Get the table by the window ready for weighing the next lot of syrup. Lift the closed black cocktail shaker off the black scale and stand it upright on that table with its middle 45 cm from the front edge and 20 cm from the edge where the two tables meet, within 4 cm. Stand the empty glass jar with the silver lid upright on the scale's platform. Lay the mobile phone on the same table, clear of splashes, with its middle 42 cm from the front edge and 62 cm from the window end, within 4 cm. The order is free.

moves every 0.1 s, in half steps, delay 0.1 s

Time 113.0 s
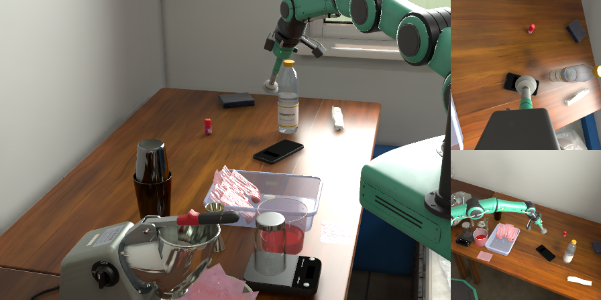C524 R527648691480587544538465586040e575574589

R502534498e500540502
R502542498e500546502
R502552498e500552502
R502554498e500554502
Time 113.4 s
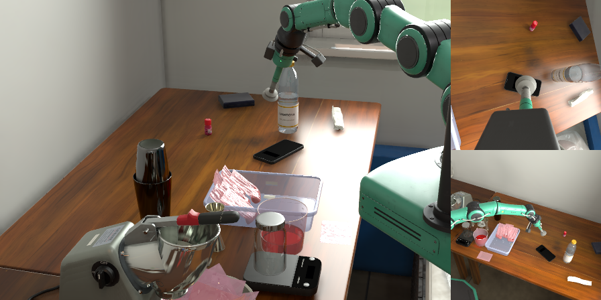C524 R527655691480587544538465586040e575581589

R502552498e500552502
R502540500e500546502
R504534500e500540502
R504532498e500538502
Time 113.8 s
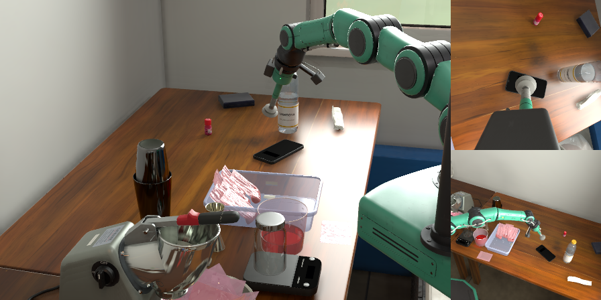C524 R527666691480587544538465586040e575591590

R502536498e500540502
R502536498e500540502
R502536498e500540502
R502534498e500540500
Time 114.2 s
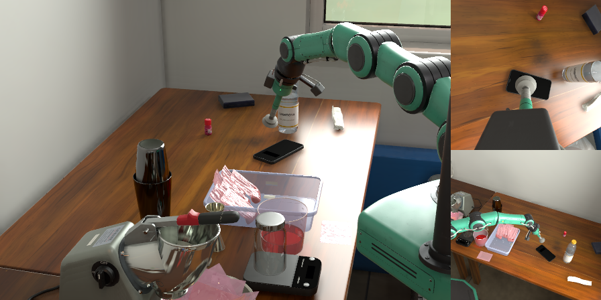C524 R527673691480587544538465586040e575599590

R502534498e500540502
R502534498e500540502
R502536498e500540502
R502532500e500540500
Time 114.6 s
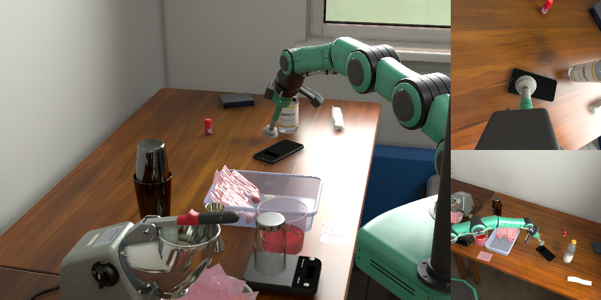C524 R527682691480587544538465586040e575607590

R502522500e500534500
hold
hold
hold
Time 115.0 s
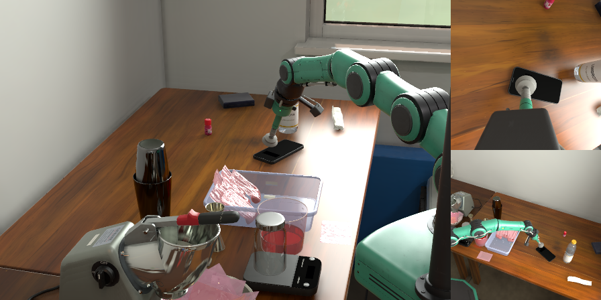C524 R527687691480587544538465586040e575613589

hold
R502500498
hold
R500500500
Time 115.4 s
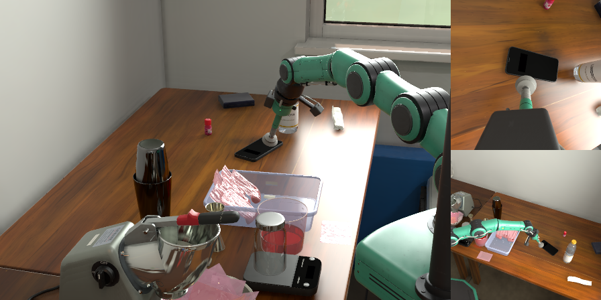C524 R527687691480587544538465586040e575613589

R487504505506498503500
R473508509511496505500
R462514514515496508500
R456516517517496510500
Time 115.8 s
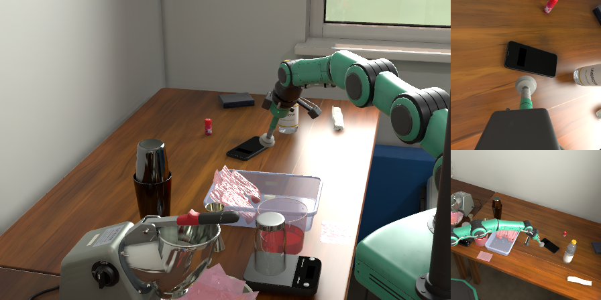C524 R525688692477585547538463585040e574614589

R462514516517496508500
R473508511513496506500
R485504504507498505500
hold
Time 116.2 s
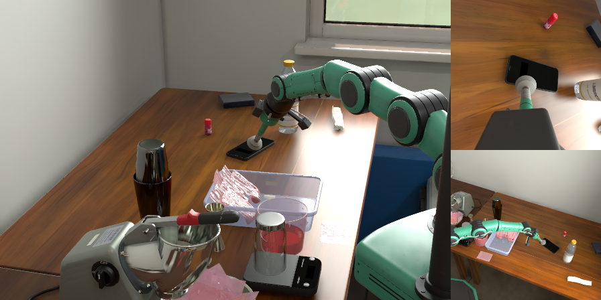C524 R517691695472579555537456582040e571617589

hold
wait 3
R504498500
hold
hold
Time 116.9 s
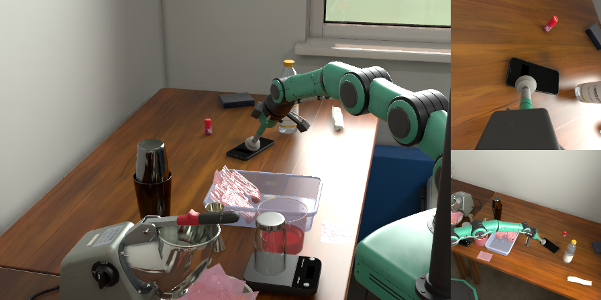C524 R516691696471577556538455581040e571618589

hold
R486504502508498503460
R471514509515496508500
R468524515513496508500
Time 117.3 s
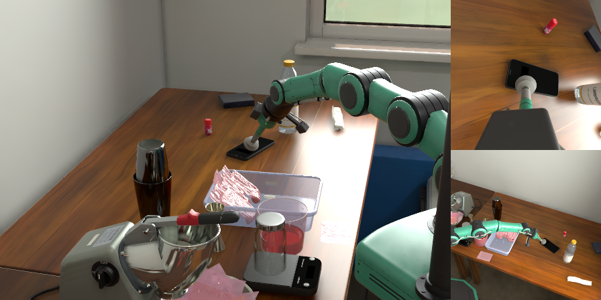C524 R513692696469575559538453580040e571618589

R480524520
R486522521
R492518517
R497518506498500500500
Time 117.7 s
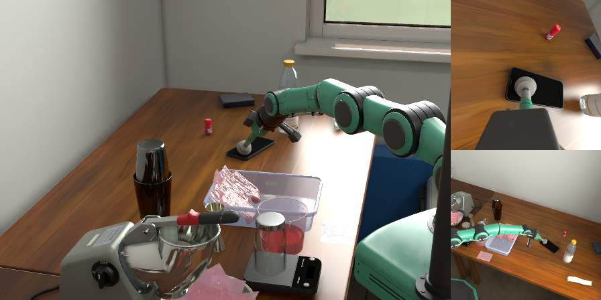C524 R509697700466572561538451578000e569629590

R505518494494500497500
R510518483489500495500
R515518476485500492500
R517516472485500492500
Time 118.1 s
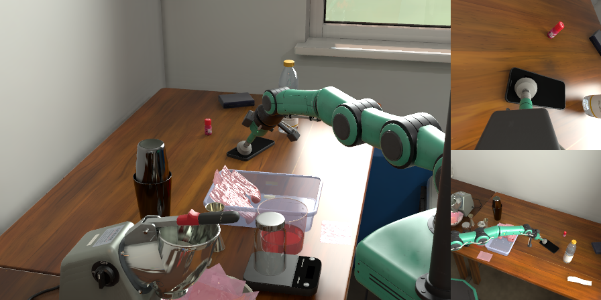C524 R509698700468575558537454581000e569636591

R520518468485500490500
R520518466483500490500
R520518464483500492500
R522518464483500492500
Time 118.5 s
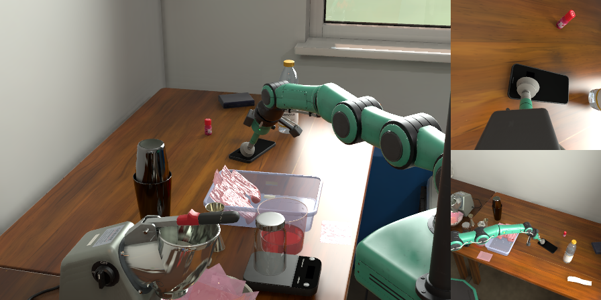C524 R512699694473582550534460585000e568635591

R524514463485500492500
R527518457483500492500
R527514453483500492500
R528516451483500490500
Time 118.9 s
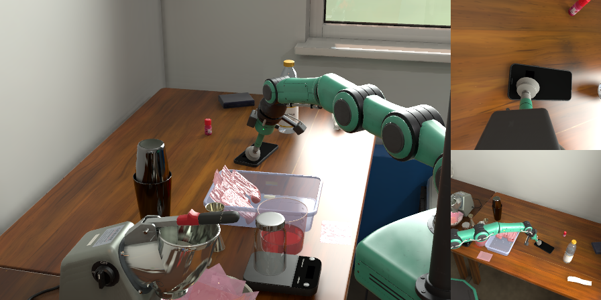C524 R516700687477588541532467589000e569628590

R528514451485500492500
R527512455487502492500
R525510461489502495500
R517508472
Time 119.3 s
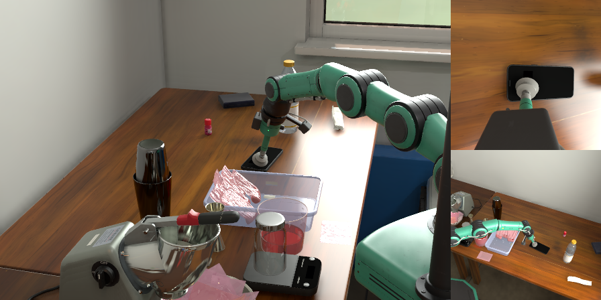C524 R520701679482593533531473591000e569619589

R510508485496500498500
hold
hold
R496476500502500502500
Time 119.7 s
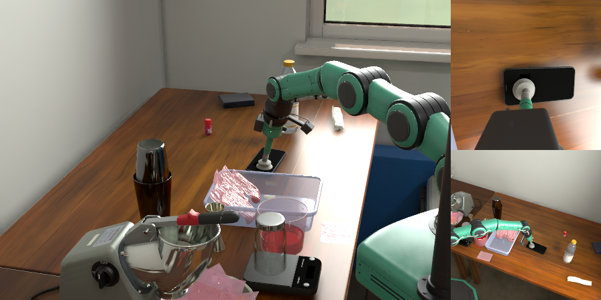C524 R522701676484594530530476592000e570618588

R486452498504502504500
R452448501509504511500
R419468501512508517500
R397484504514510522500
